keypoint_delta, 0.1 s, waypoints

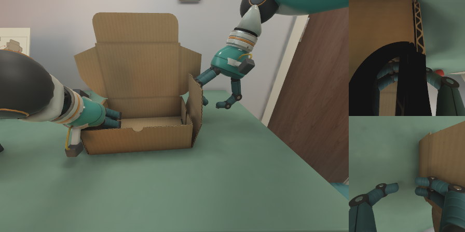R 97 151 346, -33 94 -4, -94 -33 -9, 30, tips 0 -24 130, 12 22 130, -12 23 130. L -192 197 328, -4 66 75, -100 -2 -4, 4, tips 0 15 129, 12 -7 130, -12 -7 130. Base. Head -7 28. Camera 221, 0 47 88, 100 0 0

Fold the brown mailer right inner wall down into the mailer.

R453493496506502499497499498t500500500i500500499m500500499 L499513496503492507494493506t500492495i500507497m500506497 B500500500 E502500
